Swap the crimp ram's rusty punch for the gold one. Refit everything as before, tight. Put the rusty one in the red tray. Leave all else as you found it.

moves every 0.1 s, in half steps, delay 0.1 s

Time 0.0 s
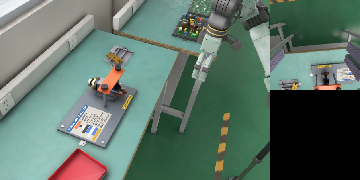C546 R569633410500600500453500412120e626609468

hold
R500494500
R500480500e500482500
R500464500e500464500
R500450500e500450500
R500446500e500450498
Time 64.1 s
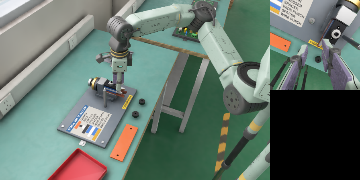C546 R492664425500600500501500600030e574611465

R497494525502516500500
hold
R498500500500500500500
hold
R500500500
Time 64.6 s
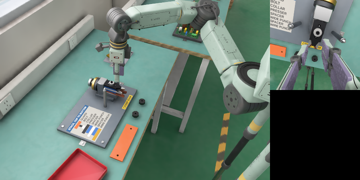C546 R492663430500600500512500599030e575610465

hold
hold
R504500520500502500490
R507500544500504500500
R513500581500506500500
R518500607500508500500
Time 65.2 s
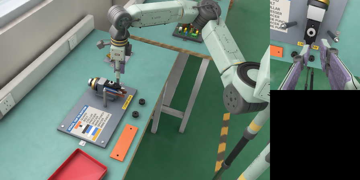C546 R493663438500600500514500599020e578611467

R522504628500512500500
R523510636500512500500
R522522630500512500500
R522536626502512500500
R522546628502512500500
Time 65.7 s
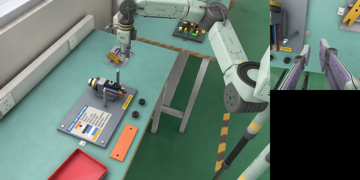C546 R499667471500600499524501597020e589616471

R520552627502510500500
R520554627502510500500
R520556629502512500500
R519550621502512500500
R518546613502510500500
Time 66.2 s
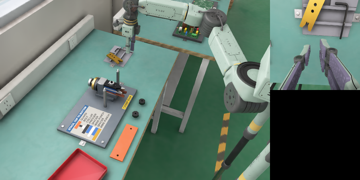C546 R504680503500600499534500594020e589625474

R513536585502506502500
R508524557502504502500
R503510526
R499502508
hold
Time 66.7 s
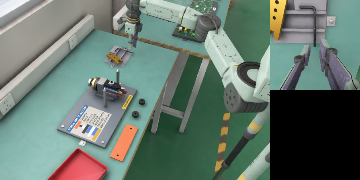C546 R507686517500600499537501593020e586629474

hold
hold
hold
R500508500
R500516500
R500530498
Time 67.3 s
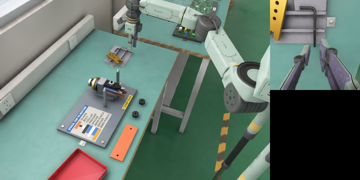C546 R507687517500600500537500593020e586630474

R500538498
R500538498500502500500
R500532500
R502520500
R502514500
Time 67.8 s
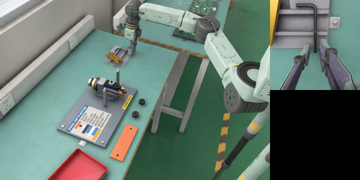C546 R506695516500600500538500593020e587634475

R500506500
hold
hold
R500500500500500500480
hold
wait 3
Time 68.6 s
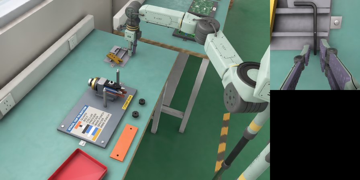C546 R507696516500600500538500593020e587634475

hold
hold
hold
hold
hold
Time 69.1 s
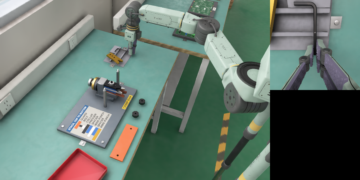C546 R507696516500600500538500593004e587634475

hold
hold
hold
hold
R500492500
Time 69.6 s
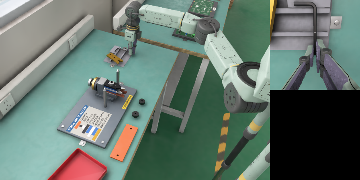C546 R507696516500600500538500593004e587634475

R500482500
R500468500
R500458498500496500500
R497450494502484500500
R497450488502466500500
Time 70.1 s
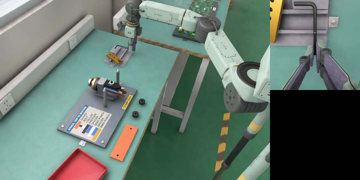C546 R506688516500600501534500594004e587630474

R494456479504442500500
R491456471506422499500
R488456463510414499500
R486456461512414501500
R484456460515414504500
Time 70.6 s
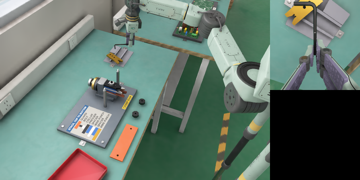C546 R504676508498600507470492595004e590624473

R485454457515414508500
R483450452516416514500
R480448448516418520500
R478448442517418528500
R477448436518420534500
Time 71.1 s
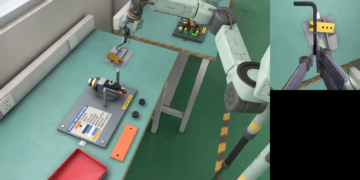C546 R499663495475596514417471547004e602621474

R474452430515428545500e570556511
R469456423512434553500
R467468415507444566500
R466482409502454574500
R466500409497466583500
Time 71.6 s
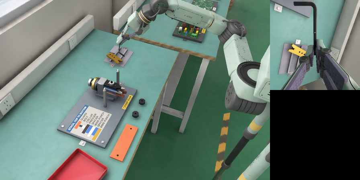C546 R491654475428570498430428497004e620643476

R468514411491478585500
R470528413489488586500
R473532420489494580500
R479528440491498561500
R488520461492500541500
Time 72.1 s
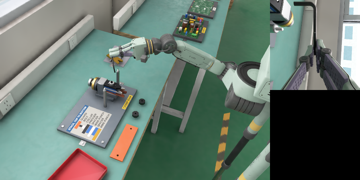C546 R485659456402513486488401497004e627684464

R494510483496500519500
hold
hold
hold
R500508500
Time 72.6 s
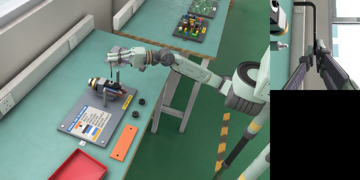C546 R484661453401500486500400500004e627698455

R502516500
R502524502
R502526502
R500526500
R500520500
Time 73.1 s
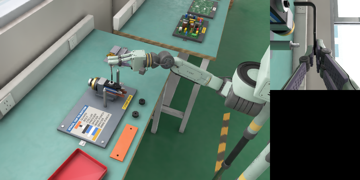C546 R484666453401500486500400500004e628701453

R500512500
R500508500
hold
hold
hold
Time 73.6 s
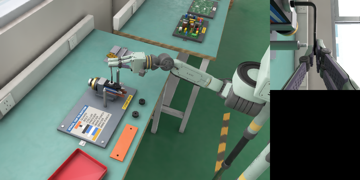C546 R484668453401499486501400501004e628702452

R498502500
R496502498504498498500
R492502497504492498500
R492500497500488500500
R494500497500490500500
R500500498500498500500
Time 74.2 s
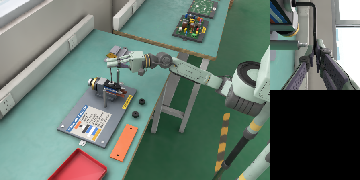C546 R483668453402500481500400500004e627699454

R508500499500506500500e514494502
R512500499500512500500e522496498
R514500498500516500500e517508488
R514498500500516500500e512518479
Re504514485
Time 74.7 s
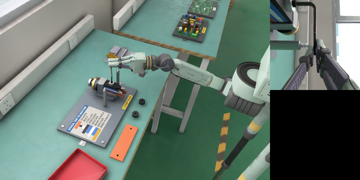C546 R485668453401500490500400500004e630699454

R502500500
R494500499500492500500
R490500499500488500500e507444544
R492500499500490500500
hold
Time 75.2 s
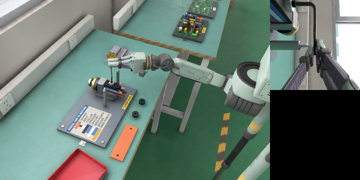C546 R484668453401500486500400500004e631694457

hold
hold
R492502499500490498500e489496505
R482502498500476498500e466510504
R471502495500464500500e436530499
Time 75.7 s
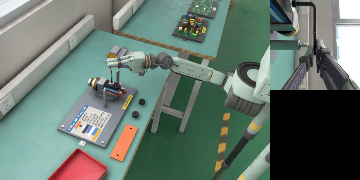C546 R482668453402501478499400500004e628694458

R467502492500454500500
R462502486500448502500
R462502482500444502500
R463502478500448502500
R469502475500452500500
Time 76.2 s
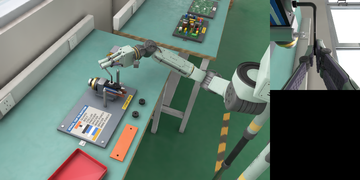C546 R474668449423500436500400500004e603695461

R475502477500460500500
R482502480502470500500
R489502487502484500500
hold
hold
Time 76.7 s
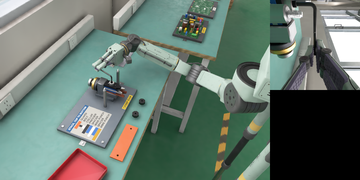C546 R470668446440500420500400500004e589689464

hold
R502502500500504498500
R504500502500508498500
R504494504500510498500
R504486504500510500500
